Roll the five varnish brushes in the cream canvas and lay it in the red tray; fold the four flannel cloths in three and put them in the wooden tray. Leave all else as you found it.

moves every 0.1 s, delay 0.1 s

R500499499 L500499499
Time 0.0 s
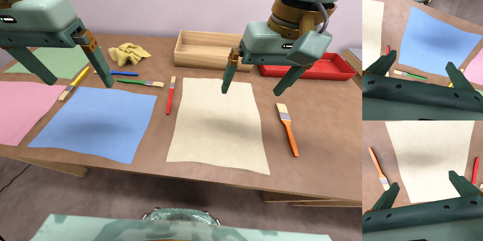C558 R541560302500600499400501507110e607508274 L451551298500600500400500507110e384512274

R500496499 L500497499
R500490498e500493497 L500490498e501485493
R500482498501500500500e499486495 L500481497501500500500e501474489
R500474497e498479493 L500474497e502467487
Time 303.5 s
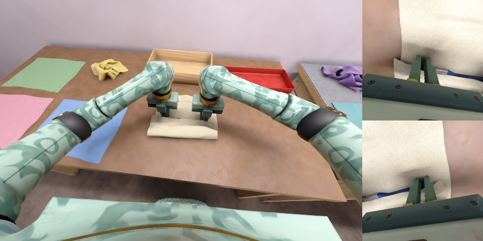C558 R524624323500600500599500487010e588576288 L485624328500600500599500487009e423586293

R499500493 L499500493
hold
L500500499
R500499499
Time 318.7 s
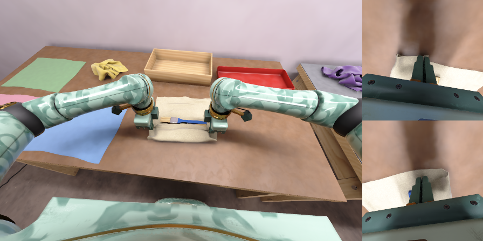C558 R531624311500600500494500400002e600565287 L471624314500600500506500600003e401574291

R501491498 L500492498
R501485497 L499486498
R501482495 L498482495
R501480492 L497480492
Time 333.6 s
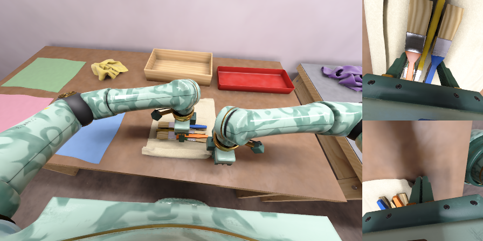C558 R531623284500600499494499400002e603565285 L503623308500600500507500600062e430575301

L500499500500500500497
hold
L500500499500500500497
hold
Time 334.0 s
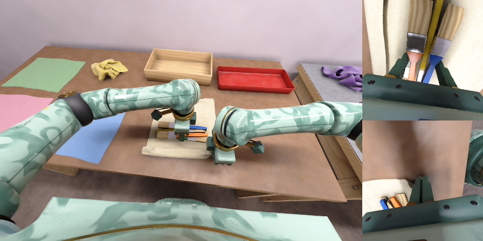C558 R531623284500600499494499400002e603565285 L503623308500600500507500600056e430575301

hold
hold
L500499500500500500518
hold
hold
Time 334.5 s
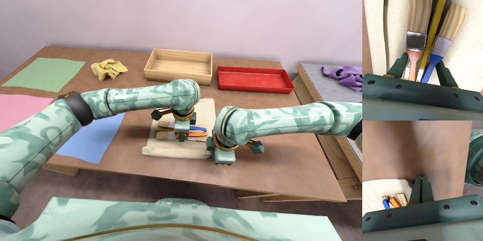C558 R531623284500600499494499400002e603565285 L503623308500600500507500600074e430575301

hold
L497500500500500500514
L491499500
L483498501500500500506
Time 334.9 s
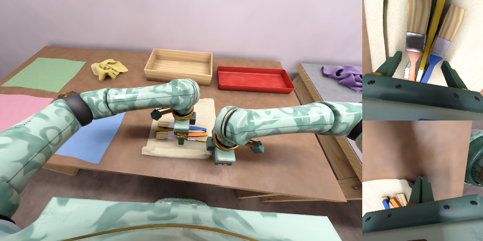C558 R531623284500600499494499400002e603565285 L501623308500600500507500600088e429575301

L475498502
L471499502e472502492
L470499502
L474499502
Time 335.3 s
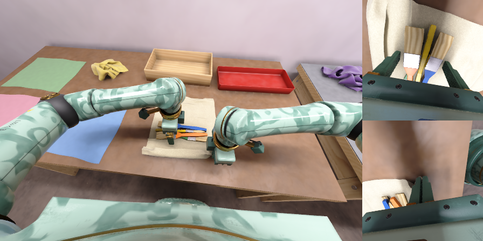C558 R531623284500600499494499400002e603565285 L490623309500600500507500600094e418575298

L479500502
L486500501
hold
hold
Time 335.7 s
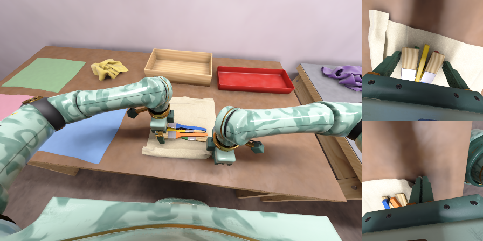C558 R531623284500600499494499400002e603565285 L484623310500600500507500600094e412575296

hold
L500499499500500500497
hold
L500499500500500500497
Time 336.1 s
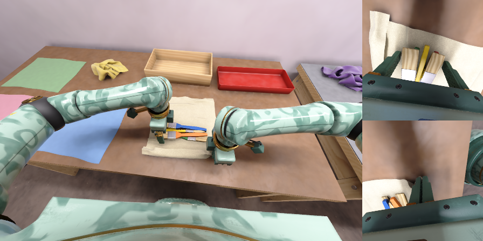C558 R531623284500600499494499400002e603565285 L484623310500600499507501600091e412574296

L500500500500500500497
L500500500500500500497
L500500499500500500497
L500499499500500500497
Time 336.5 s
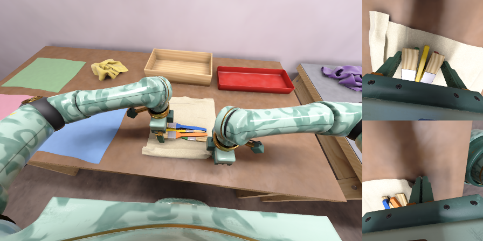C558 R531623284500600499494499400002e603565285 L484623310500600499507501600085e412574296

L500499499501500500497
L500499500501500500497
L500500500500500500497
L500500500500500500497
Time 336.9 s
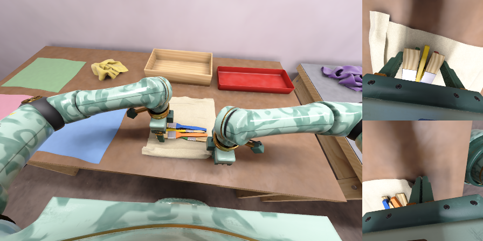C558 R531623284500600499494499400002e603565285 L484623310500600500507500600079e412574296

L500500499500500500497
L500499499500500500497
L500499499500500500497
hold
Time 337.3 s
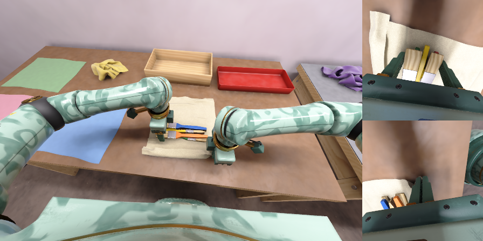C558 R531623284500600499494499400002e603565285 L484623310500600500507500600073e412574296

L500500500500500500497
hold
L500500500500500500507
hold
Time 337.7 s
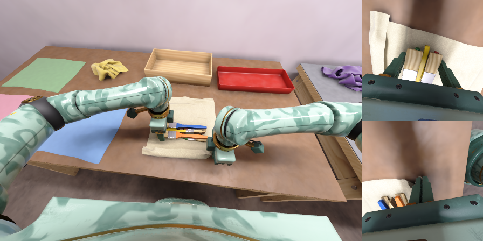C558 R531623284500600499494499400002e603565285 L484623310500600500507500600072e412574296

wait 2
L500498499
L497492500
L495486500500500500503
L496488500
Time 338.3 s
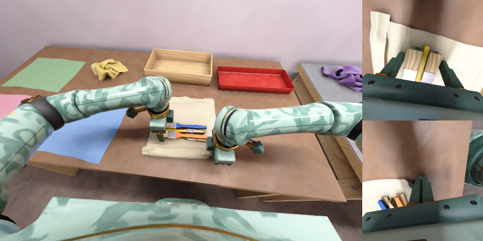C558 R531623284500600499494499400002e603565285 L483621310500600500507500600078e411572297

hold
hold
hold
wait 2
L494493497
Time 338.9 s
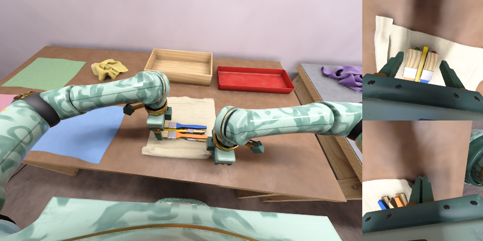C558 R531623284500600499494499400002e603565285 L483619310500600500507500600081e411571297

L488487493500500500497
L483486486
L482489479500500500497
L482494474500499500497e481497490
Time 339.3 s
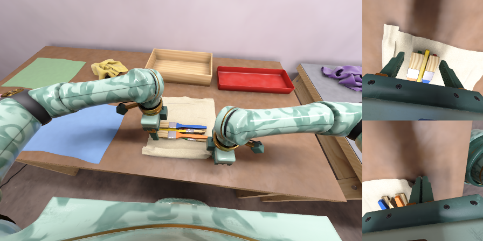C558 R531623284500600499494499400002e603565285 L478615307500600500507500600078e406568296

L483498472500499500497
L485503471499500500497
L487507471499500500497
L491510476500500501497
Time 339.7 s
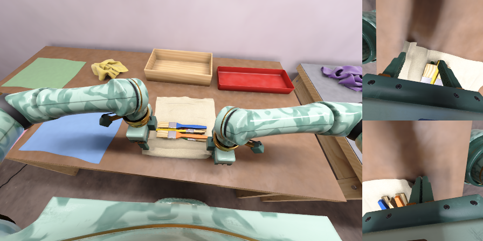C558 R531623284500600499494499400002e603565285 L471614294501600500506500600070e397568290

L494511481500500501497
L497508489499500500497
L499503496499500500497
L500500499500500500497
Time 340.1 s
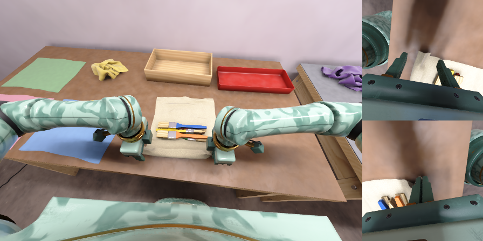C558 R531623284500600499494499400002e603565285 L468618288500600500506500600064e395570288

L500499500500500500497
L500500500500500500497
L500500500500500500497
L500500499500500500497
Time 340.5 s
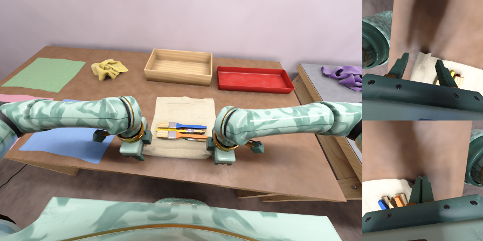C558 R531623284500600499494499400002e603565285 L468618288500600500506500600058e396570288

L500499499500500500497
L500499500500500500497
L500499500500500500497
L500500500500500500497
